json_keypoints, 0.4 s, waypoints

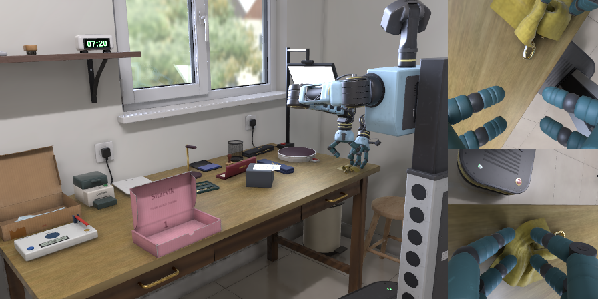R 386 -154 24, -25 52 -82, -18 81 56, 16, tips 19 -16 131, 19 16 131, -19 16 131, -19 -16 131. L 356 -28 78, -6 6 -100, -80 -59 1, 35, tips 19 25 110, 19 -25 110, -19 -25 109, -19 25 110. Base. Camera -896 1318 584, 84 -48 -25, -51 -86 -3
{"right": {"points": [416.1, -216.1, 122.7, 389.6, -168.7, 14.2, 383.1, -139.6, 34.5], "thumb": [18.5, -16.5, 131.5], "index": [18.6, 15.8, 130.8], "middle": [-18.6, 15.8, 130.9], "ring": [-18.6, -16.0, 131.0]}, "left": {"points": [363.0, -35.8, 197.2, 333.7, -44.5, 78.0, 377.5, -12.1, 77.3], "thumb": [18.6, 25.4, 109.7], "index": [18.6, -25.3, 109.5], "middle": [-18.6, -25.1, 109.3], "ring": [-18.6, 25.5, 109.7]}, "base": [0.0, 0.0, 0.000]}

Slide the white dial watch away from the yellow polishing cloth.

{"right": {"points": [416.3, -216.7, 117.9, 388.7, -169.5, 9.5, 382.5, -140.5, 29.7], "thumb": [18.5, -16.1, 131.1], "index": [18.6, 16.1, 130.9], "middle": [-18.6, 15.9, 131.0], "ring": [-18.6, -40.8, 134.9]}, "left": {"points": [360.6, -41.5, 177.0, 339.7, -62.2, 57.4, 388.5, -37.3, 57.2], "thumb": [18.6, 25.4, 110.7], "index": [18.6, -26.7, 109.4], "middle": [-18.6, -26.4, 109.2], "ring": [-18.6, 25.9, 109.8]}, "base": [0.0, -0.1, 0.000]}
